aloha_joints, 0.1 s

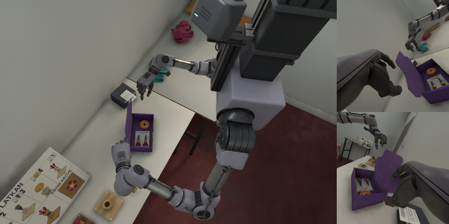R joints -6 21 117 76 -68 -44, 418 -162 166, 10 50 -86, 53 71 47, 29, tips 15 17 124, 23 78 125, 5 43 73, -11 40 65, -27 38 59. L joints 4 32 117 90 -71 -54, 454 188 248, 22 -49 -84, -24 81 -53, 34, tips 15 -13 124, 23 -80 125, 5 -43 74, -11 -40 66, -27 -38 60. Torso joints 556. Base. Camera 281 532 1243, -1 -49 -87, -99 -11 7
[0.063, 0.554, 2.046, 1.566, -1.238, -0.949, 0.35, 0.015, -0.013, 0.124, 0.023, -0.080, 0.125, 0.005, -0.043, 0.074, -0.011, -0.040, 0.066, -0.027, -0.038, 0.060, -0.111, 0.370, 2.040, 1.322, -1.185, -0.769, 0.30, 0.015, 0.017, 0.124, 0.023, 0.078, 0.125, 0.005, 0.043, 0.073, -0.011, 0.040, 0.065, -0.027, 0.038, 0.059, 0.556, 0.000, 0.000, 0.000]

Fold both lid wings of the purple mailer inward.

[0.084, 0.508, 2.018, 1.566, -1.306, -1.133, 0.35, 0.015, -0.013, 0.124, 0.024, -0.080, 0.126, 0.005, -0.044, 0.074, -0.011, -0.040, 0.067, -0.027, -0.038, 0.060, -0.054, 0.321, 2.020, 1.344, -1.272, -0.917, 0.34, 0.015, 0.013, 0.124, 0.024, 0.079, 0.126, 0.005, 0.043, 0.074, -0.011, 0.040, 0.066, -0.027, 0.037, 0.060, 0.556, 0.000, 0.000, 0.000]
